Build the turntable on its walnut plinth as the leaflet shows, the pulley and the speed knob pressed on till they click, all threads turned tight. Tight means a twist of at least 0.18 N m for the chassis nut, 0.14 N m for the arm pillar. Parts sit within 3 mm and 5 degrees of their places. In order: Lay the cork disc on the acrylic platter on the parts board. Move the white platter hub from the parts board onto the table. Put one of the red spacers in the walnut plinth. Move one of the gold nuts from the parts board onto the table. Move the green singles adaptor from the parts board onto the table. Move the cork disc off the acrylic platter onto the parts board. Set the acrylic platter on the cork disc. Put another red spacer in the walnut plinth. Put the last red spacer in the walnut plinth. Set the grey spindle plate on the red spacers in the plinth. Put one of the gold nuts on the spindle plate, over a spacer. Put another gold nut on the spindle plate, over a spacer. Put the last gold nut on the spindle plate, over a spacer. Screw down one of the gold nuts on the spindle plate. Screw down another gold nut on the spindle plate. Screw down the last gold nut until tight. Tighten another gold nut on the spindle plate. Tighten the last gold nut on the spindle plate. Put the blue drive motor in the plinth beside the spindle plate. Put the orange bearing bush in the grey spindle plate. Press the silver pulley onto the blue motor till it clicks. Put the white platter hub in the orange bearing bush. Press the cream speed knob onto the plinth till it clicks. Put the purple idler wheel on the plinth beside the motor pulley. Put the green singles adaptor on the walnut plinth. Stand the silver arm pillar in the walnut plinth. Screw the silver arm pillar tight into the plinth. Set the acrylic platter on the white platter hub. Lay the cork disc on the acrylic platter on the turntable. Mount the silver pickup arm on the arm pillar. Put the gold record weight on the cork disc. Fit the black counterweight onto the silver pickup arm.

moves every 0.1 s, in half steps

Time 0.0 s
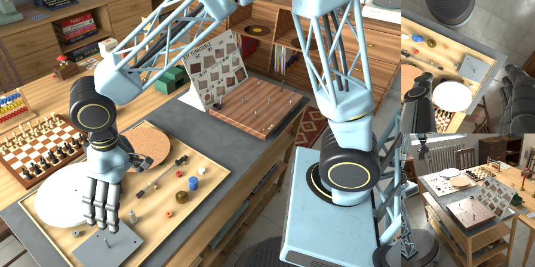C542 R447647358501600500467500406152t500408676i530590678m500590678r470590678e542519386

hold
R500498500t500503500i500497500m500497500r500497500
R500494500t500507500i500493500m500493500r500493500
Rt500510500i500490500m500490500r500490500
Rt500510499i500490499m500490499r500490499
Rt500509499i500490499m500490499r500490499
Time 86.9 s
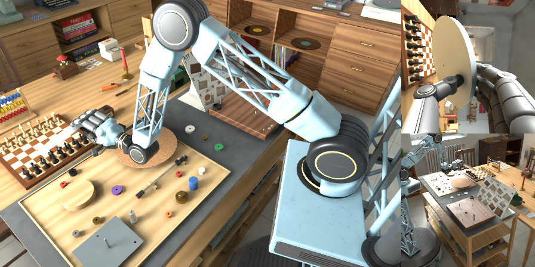C542 R386670455413495549505400498010t500479672i530513679m500512679r470513679e486564422

R515490519501540504500
R520492515502540506500
R526492510504540505500
R532492505504540505500
R537490499504540505500
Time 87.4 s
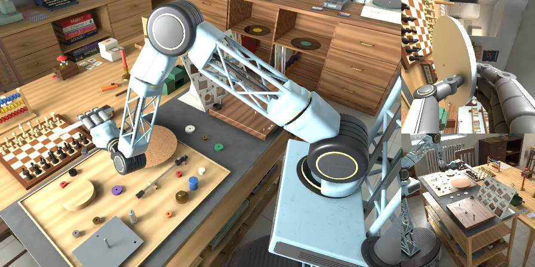C542 R393669459435496576503400498010t500479672i530513679m500512679r470513679e484565416

R540490496504540505500r500482490
R544490488502538503500
R549490482504538502500
R554490475505540503500
R558492470505540503500
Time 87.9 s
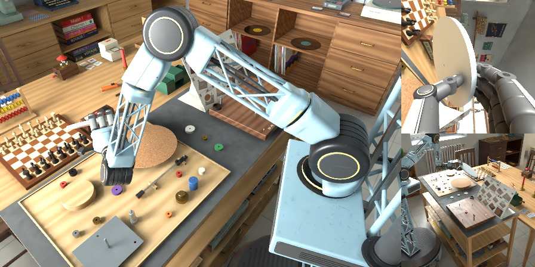C542 R406667456465498594502400499010t500479672i530513679m500512679r470512679e481567411

R560494463506540501500e476522460
R562492456506540501500e472514433
R565492447506540501500e472506403
R567490440506540501500e475504387
R569492438506540501500e479506382
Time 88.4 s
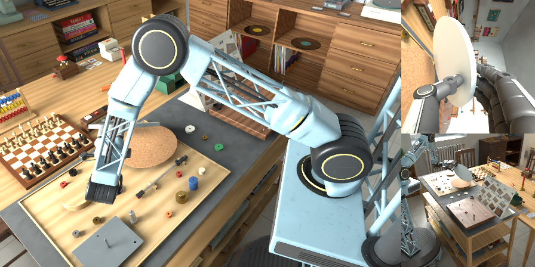C542 R423667444499499600500400499010t500479672i530513679m500512679r470512679e477566394

R562498443506538501500e481514385
R540528461506524501500e473538401
R515560478504510502500t500511499i500483491r500484492e468560436
R499574483496504501500
R497572480487500503500
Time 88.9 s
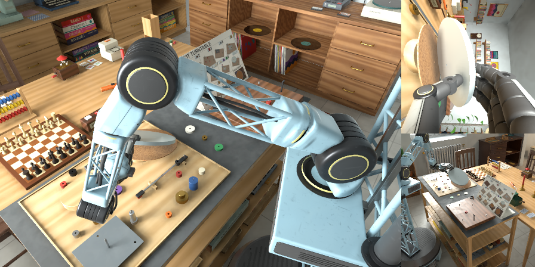C542 R432675435517501599501400500010t500478673i530512678m500511679r470511678e472573375

R496566472475500504500t500514497m500485492
R497564470468500505500
R497562474465498507500t500518495i500490494m500489494r500490494
R498562478463498508500
R499558483462500507500t500521493i500493496m500492496r500493496
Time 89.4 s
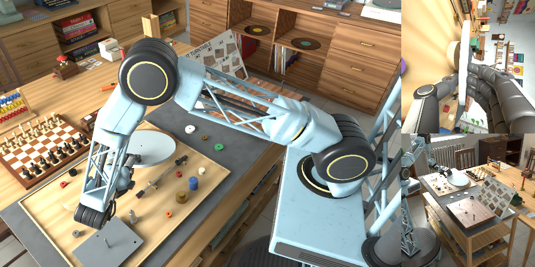C542 R431694428516527595506404527008t500473676i530505674m500504675r470504675e472573381

R497554487461500505500
R498548491464500506500t500523492i500495499m500494498r500496499
R501542494469500506500
R500528497480500503500
hold
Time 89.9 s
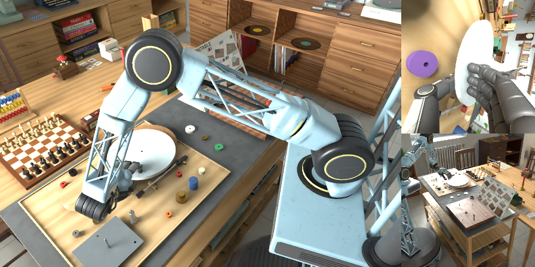C542 R431707425514551585510414550015t500469678i530507674m500507675r470508675e473571389

Rt500527488i500495499m500492498r500492498
hold
R501510502492498499500t500519493i500496499m500493498r500494498
Rt500505499i500498499m500497499r500497499
R501508504t500498500i500499499m500499499r500499499
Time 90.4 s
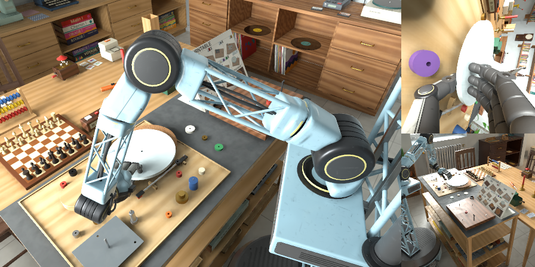C542 R431707424515551585508414550015t500471678i530509676m500510676r470510676e473572389

Ri500499499m500499499r500500499
Rt500499500m500500499
Rt500499500i500501500m500501500r500501500
R502502499494500499500m500501500r500502500
R498498478488500501500
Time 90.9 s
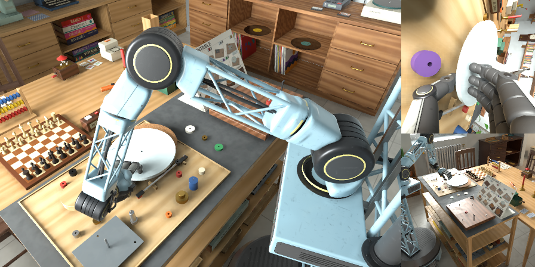C542 R431708424514554583509416554021t500467678i530511675m500511676r470511676e474571391

R495488458484500502500m500501500r500502500
R491470443488500501500
R490452445t500501500m500499500
R493426462t500505499i500506501m500505501r500505501
R499404483t500507498i500507502m500507502r500506502
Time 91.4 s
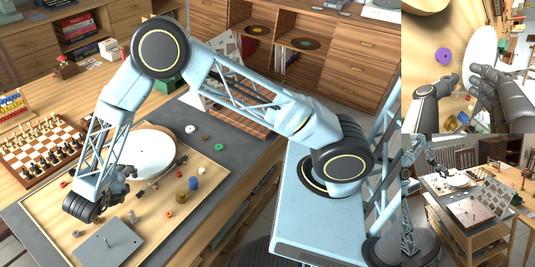C542 R429698412513560579510420560021t500468678i530512675m500512676r470514676e479562388

R502396496t500508498i500508502m500507502r500506502
R500406500t500507498m500505501r500504501
R498442501i500503501
hold
hold
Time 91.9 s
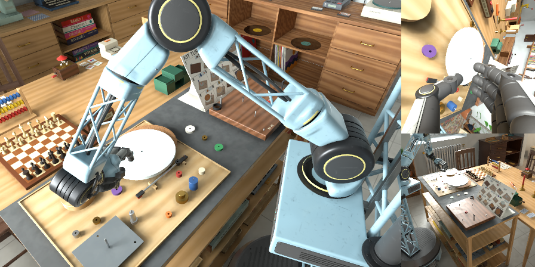C542 R429680411513561578510421560020t500476676i530520678m500520678r470520678e487550389

hold
hold
hold
hold
hold
R501502502t500500501i500502501m500501501r500502501
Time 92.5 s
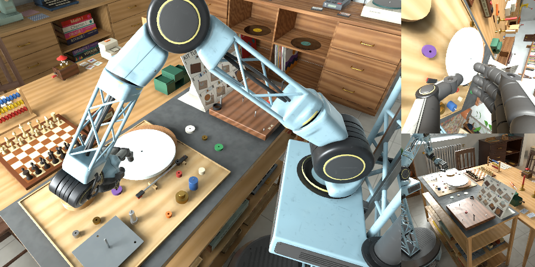C542 R429680411513560579510420560020t500477676i530520678m500520678r470520678e487550389

Rt500489504i500519505m500512504r500519505
Rt500466507i500555504m500535506r500555504
R500498500t500447504i500584489m500556502r500584489
Rt500445497i500575480m500556496r500575480
Rt500461494i500544481m500538493r500544481
